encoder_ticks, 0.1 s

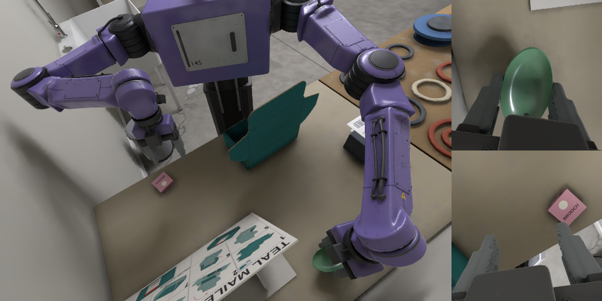R joints 87 57 98 134 -62 -111 105, 397 -153 163, 19 2 -98, 11 -99 0, 69. L joints 79 30 95 49 -60 -93 -31, 665 246 50, 4 -18 -98, -97 -24 0, 54. Torso joints 777. Base. Camera 728 80 653, -55 -12 -83, 2 99 -15
3040,2700,3159,3570,1347,783,3248,69,2951,2385,3126,2603,1366,989,1698,54,777,0,0,2048

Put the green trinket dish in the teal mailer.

3040,2700,3159,3569,1347,783,3248,69,2968,2389,3123,2611,1382,970,1711,48,777,0,0,2048
